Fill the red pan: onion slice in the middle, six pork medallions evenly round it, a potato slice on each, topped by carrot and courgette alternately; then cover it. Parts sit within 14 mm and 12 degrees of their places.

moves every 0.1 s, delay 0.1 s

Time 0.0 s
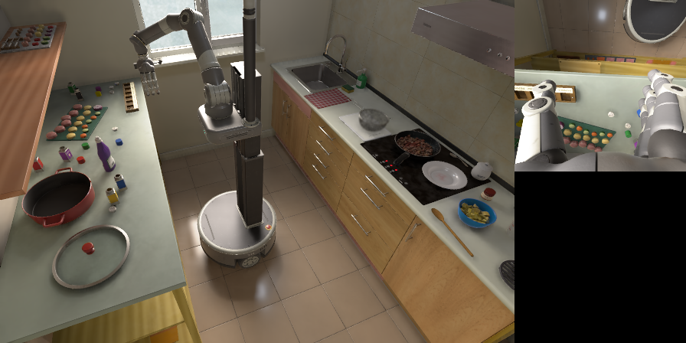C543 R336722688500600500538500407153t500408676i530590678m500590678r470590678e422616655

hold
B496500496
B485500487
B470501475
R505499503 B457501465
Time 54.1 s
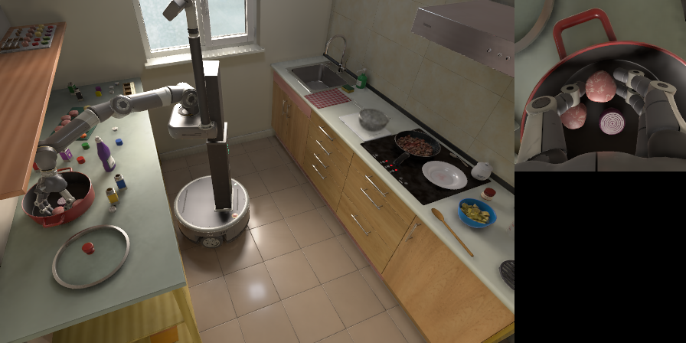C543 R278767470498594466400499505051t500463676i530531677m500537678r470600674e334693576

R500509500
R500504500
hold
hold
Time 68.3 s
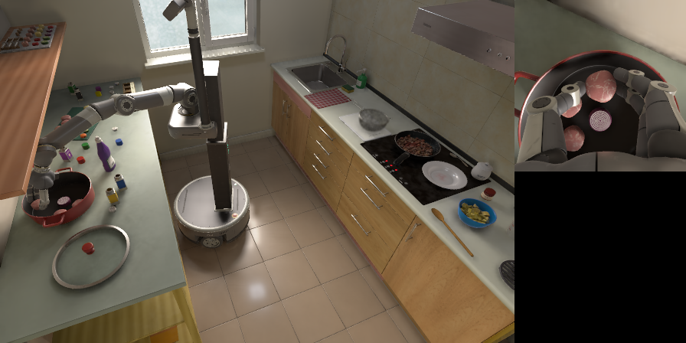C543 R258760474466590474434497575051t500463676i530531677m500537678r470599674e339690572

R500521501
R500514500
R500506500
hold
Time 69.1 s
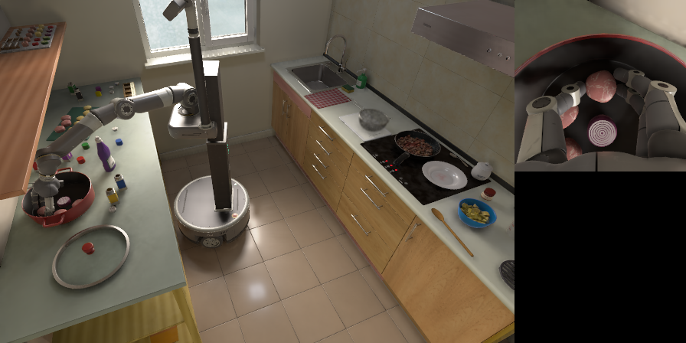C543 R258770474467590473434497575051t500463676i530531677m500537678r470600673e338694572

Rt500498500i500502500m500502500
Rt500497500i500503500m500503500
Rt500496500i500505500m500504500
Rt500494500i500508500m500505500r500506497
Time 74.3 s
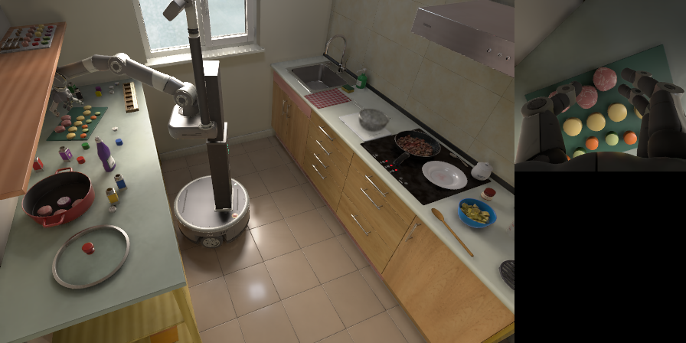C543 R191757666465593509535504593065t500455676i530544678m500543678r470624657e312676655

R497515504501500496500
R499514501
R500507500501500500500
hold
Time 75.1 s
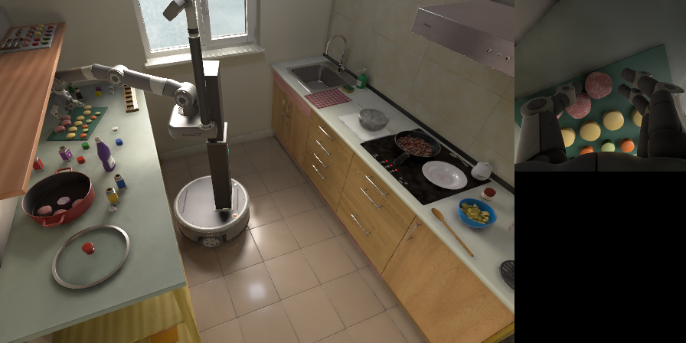C543 R189763669471595511536500593065t500455676i530544678m500543678r470624657e307690654

R498507499
R499511499
R500513500
R500511500
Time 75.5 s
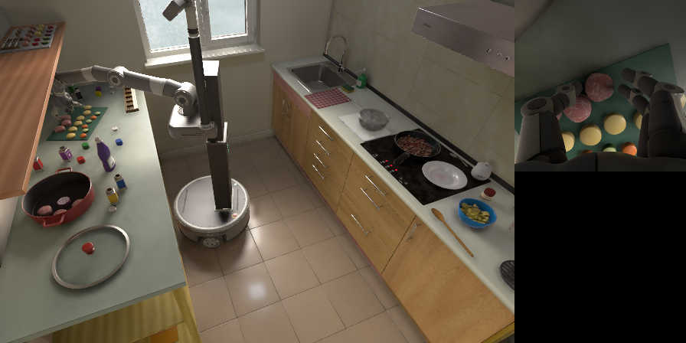C543 R188768669471595511536500593065t500455676i530544678m500543678r470624657e307692654

R499507500
R500503500
hold
hold
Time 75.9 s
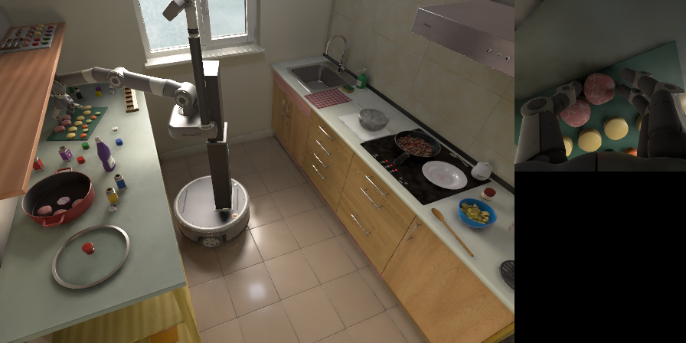C543 R188770669471595511536500593065t500455676i530544678m500543678r470624657e306693654

hold
Rt500504500i500496500m500496500
Rt500511500i500488500m500489500
Rt500503500i500497500m500498500r500499501
Rt500502500i500498500m500498500r500501500
Ri500499500m500499500
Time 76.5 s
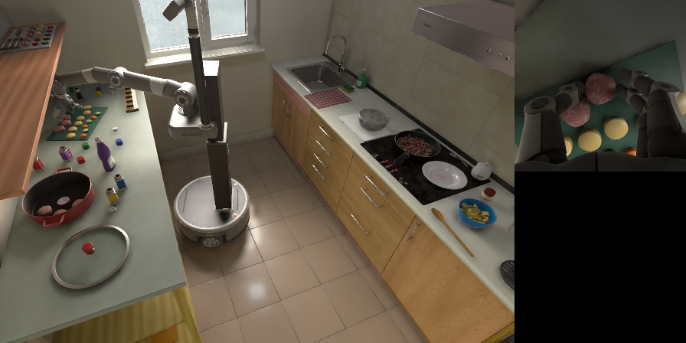C543 R188770669471595511536500593056t500460676i530538678m500539678r470624657e306693654

Rt500504499i500495499m500495499r500498502
Rt500506499i500494499m500495499r500493506
Rr500493506
Rr500492506
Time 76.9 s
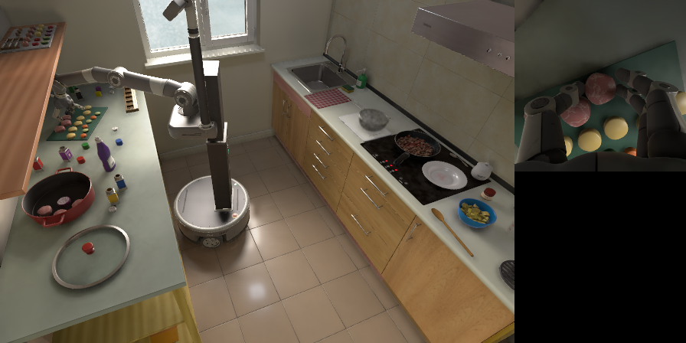C543 R188770669471595511536500593052t500462675i530533678m500537678r470620661e306693654

R500498500m500495500r500492506
R500495500i500499500r500492506
R500489500m500494499r500492505
R500484499t500504500i500499500r500492505
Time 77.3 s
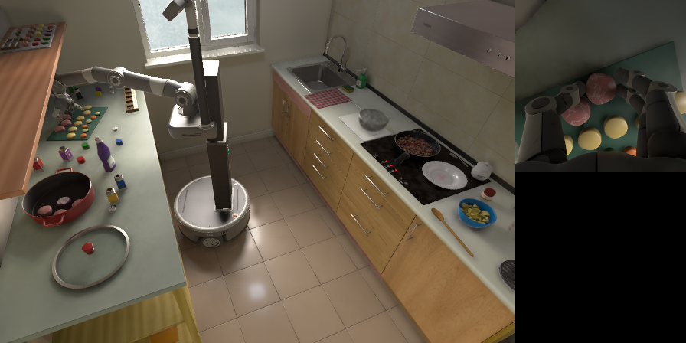C543 R188768669471595511536500593052t500462675i530532677m500537679r470612667e307693654

R502483497500500501500
R505485494500500502500i500499500m500494499r500493504
R509487488500500503500
R513490482501500504500t500505499i500499500e516457499
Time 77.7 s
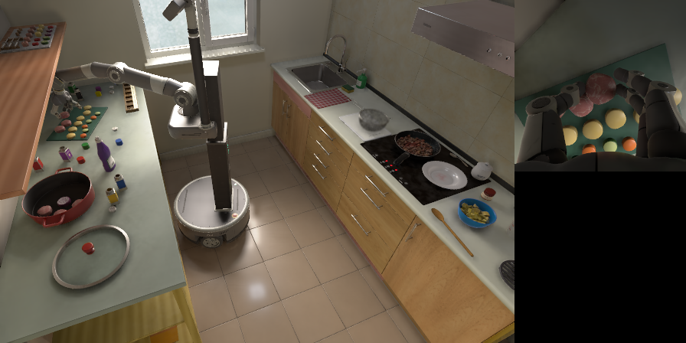C543 R190761667469594511536501593052t500462676i530531677m500537678r470603672e308686653

R515491479501499505500e518457497
R519489473500499506500e522455491
R524488467500499507500e525454486
R528488460501499506500e526458482
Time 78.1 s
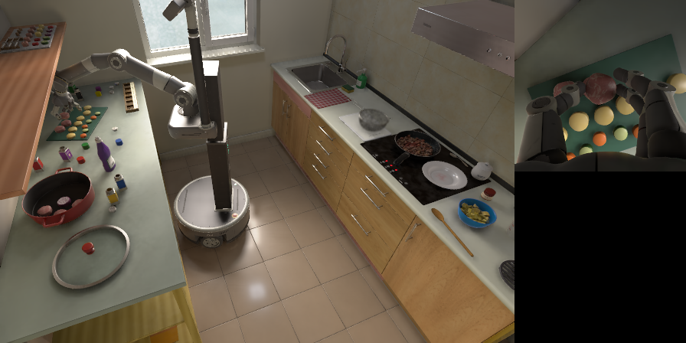C543 R198756654459590512535504594051t500462676i530530677m500537678r470601673e320661649

R529489458501499505500e526464478
R529489456501499504500e525469476
R529489457501499502500e524474476
R529489456500499502500
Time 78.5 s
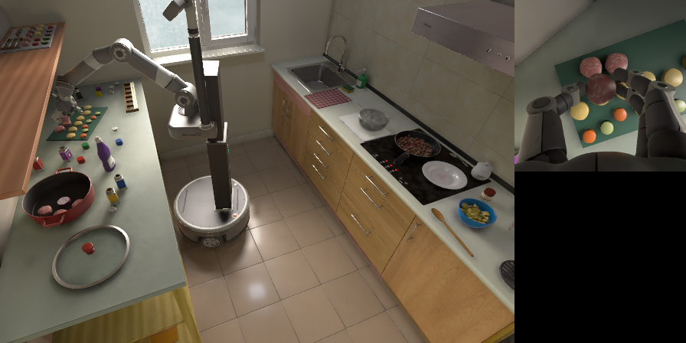C543 R209752637453587512533504594051t500463676i530530677m500537678r470601673e328649642

R528490456500499502500
R527490456501499501500
R527490456501499501500
R526492455501499501500
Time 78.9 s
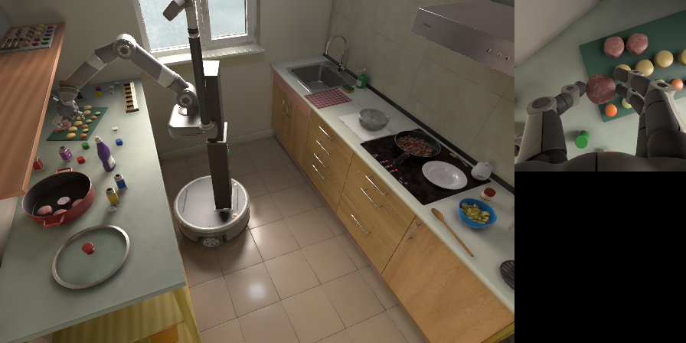C543 R223747615450586512531505595051t500463676i530530677m500537678r470601673e341639628

R525492454501499501500
R524494453500499501500
R524495452500499501500
R522496452501499501500e513498481
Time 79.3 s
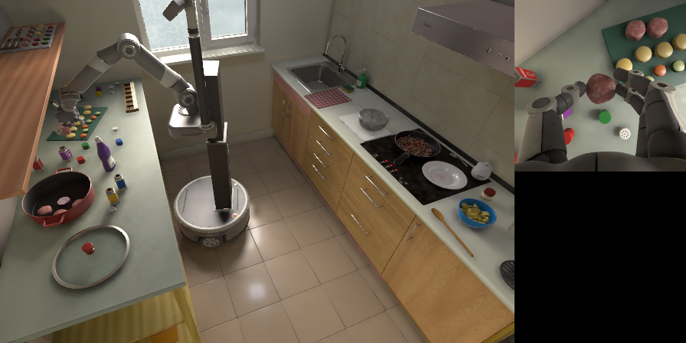C543 R232744597448585512530505595051t500463676i530530677m500537678r470601673e348636620

R521497451501499502500e511500481
R519498451501499502500
R519499450501499501500
R517500449500499501500
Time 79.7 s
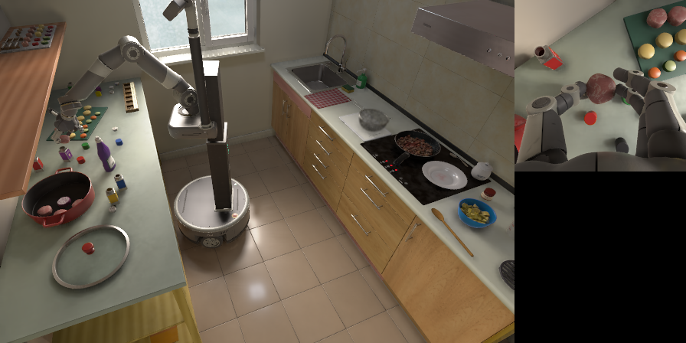C543 R242743573445583512528504596051t500463676i530530677m500537678r470601673e354637609

R515500449500498502500
R513500450
R512500449500499501500
R510501448500499501500
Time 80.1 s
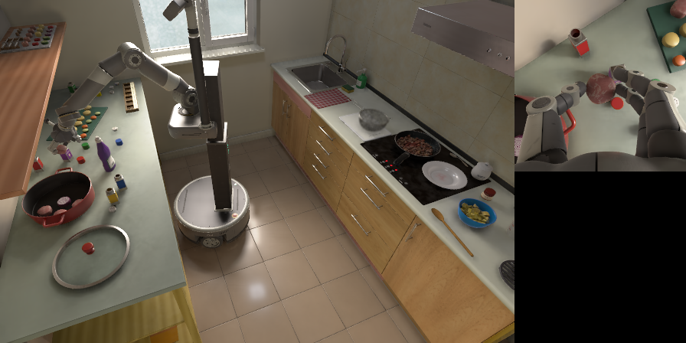C543 R248743553444582511526505596051t500463676i530530677m500537678r470601673e355640600

R508501447
R506501447500498501500
R505502448e494525475
R503502448
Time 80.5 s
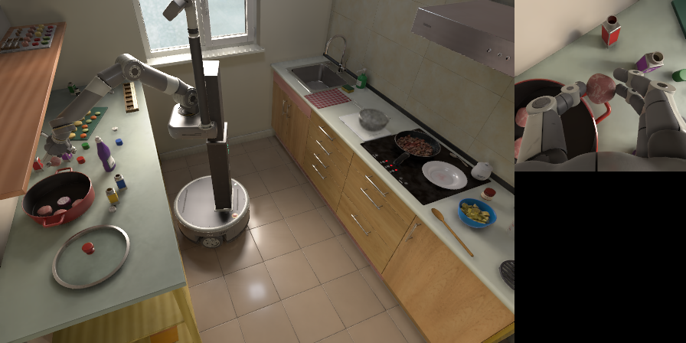C543 R251744526443581511524504597051t500463676i530530677m500537678r470601673e354651586

R502502447500499500500
R502502450500498500500
R501501454
R500500459
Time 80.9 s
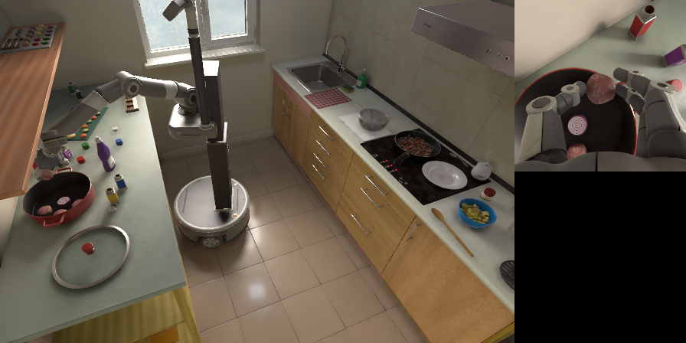C543 R252745504443582511523504597051t500463676i530530677m500537678r470601673e351669573

R500501466499499500500
R500501473
R500501483499499500500t500505499i500499500m500493499r500499500
R500503492
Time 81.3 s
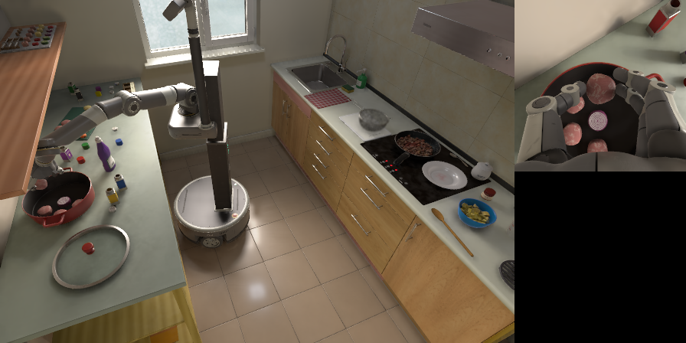C543 R253746492444582510523504597051t500463676i530530677m500537678r470600674e349686566

hold
R500500500499500500500
hold
hold
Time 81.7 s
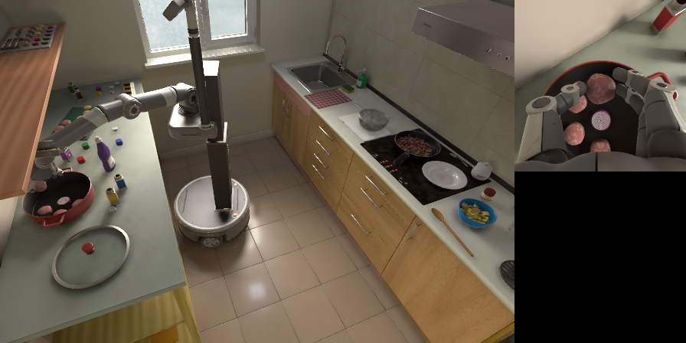C543 R252746491444582509522505597051t500463676i530529677m500537678r470600674e349687566

R500505500
R500512500501500500500
R500520500502500501500
R499526500502501501500
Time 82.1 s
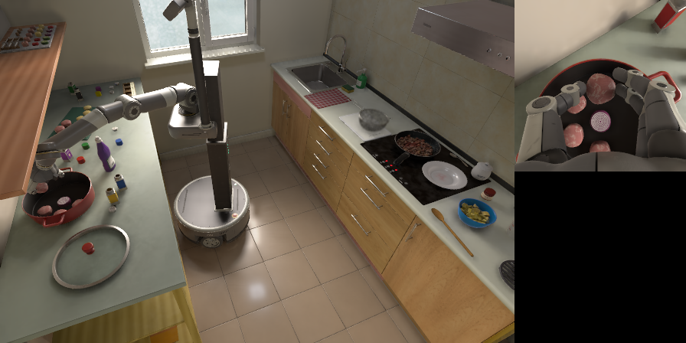C543 R252750491444582510522504597051t500463676i530529677m500537678r470600674e349688565

R500530500
R500530500501500501500
R500525500
R500521501
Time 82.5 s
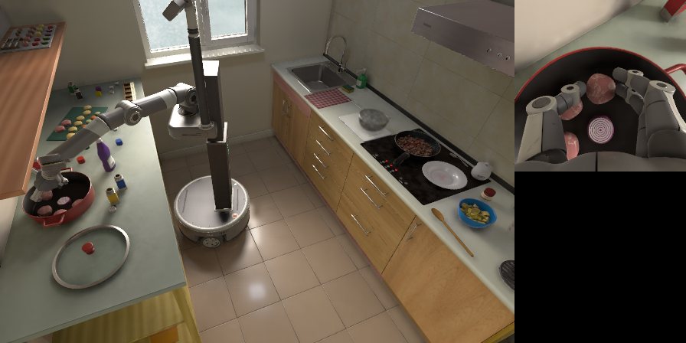C543 R252763491443581512523502597051t500463676i530529677m500537678r470600674e348695564

R500515501
R500509500
R500503500
R500503500
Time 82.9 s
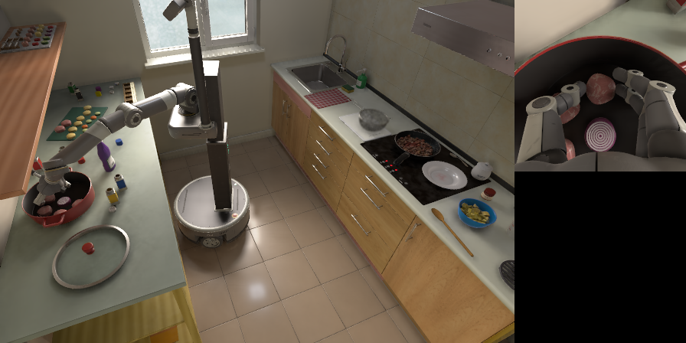C543 R252768491442581512523502597051t500463676i530529677m500537678r470601673e348698563

hold
hold
R500500500500500500500
hold
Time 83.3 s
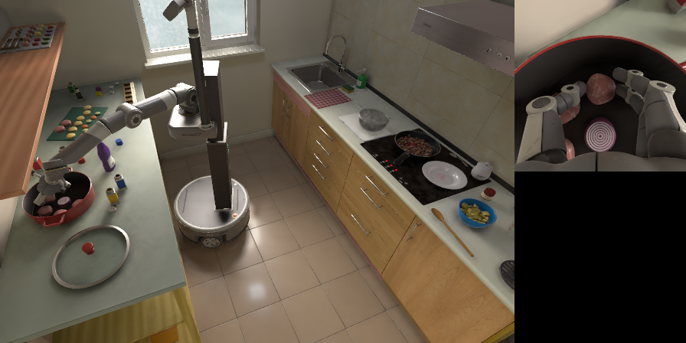C543 R253768491443581513523501597051t500463676i530529677m500537678r470600673e348698563

hold
hold
Rt500504499
Rt500502500m500497500
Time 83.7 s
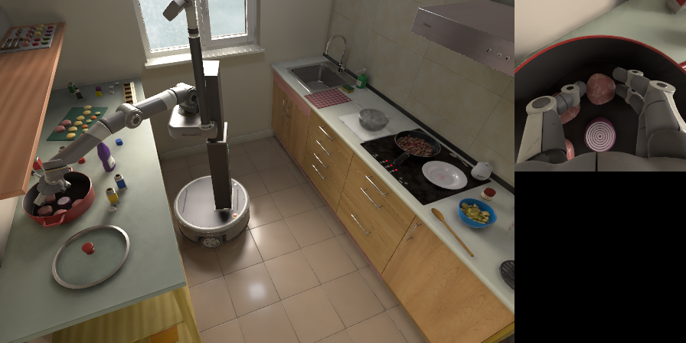C543 R253768491443581513523501597051t500463676i530529677m500537678r470600673e348699563

Rt500499500m500501500
Rt500498500i500502500m500502500
Rt500497500i500504500m500503500
Rt500496500i500505500m500504500
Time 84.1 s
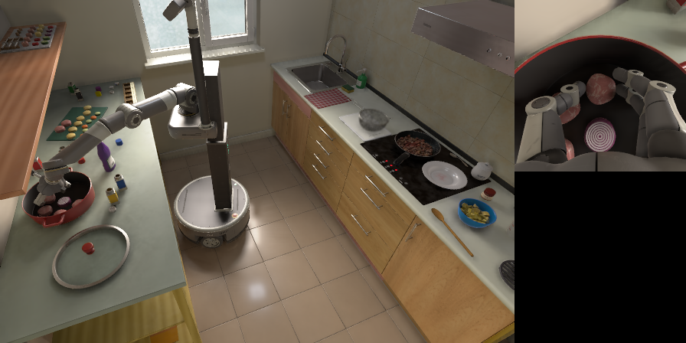C543 R253768491443581513523501597054t500462676i530530677m500538679r470600673e348699563

Rt500495500i500510500r500509495
Rr500513492
Rr500522485
Ri500503501
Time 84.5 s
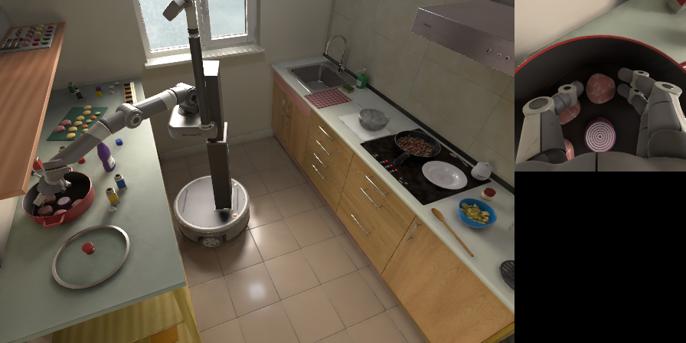C543 R252768491443581513523501597061t500457676i530539677m500542679r470610668e348699563

Rr500509493
R500495501m500500499r500506495
R499488501499500500500r500506495
R499475501r500506495
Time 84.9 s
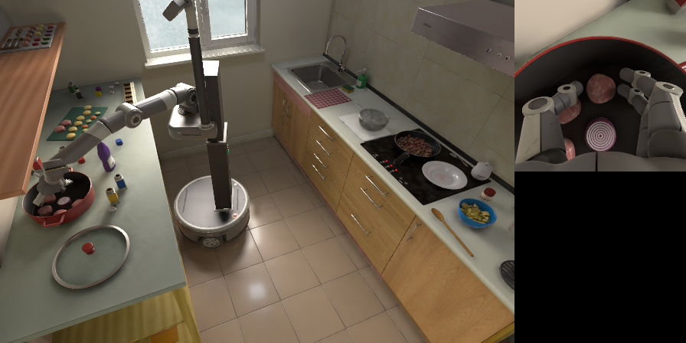C543 R252767491443581512523501597062t500457676i530542678m500542678r470621660e348698563

R500464501499500500500
R500462504498499501500r500504497
R501468509497499501500r500501500
R500477517497499500500r500498501
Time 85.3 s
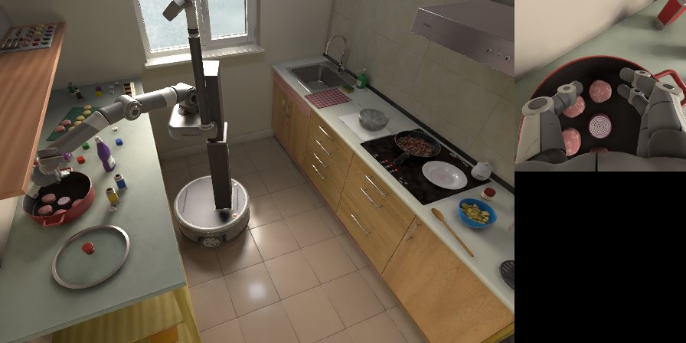C543 R252753492442581510522504597062t500457676i530541678m500542678r470627655e350688565

R500485525497499500500r500498502
R500490529496499499500
R499491536496499499500t500498500i500502500m500502500
R496493546496499499500
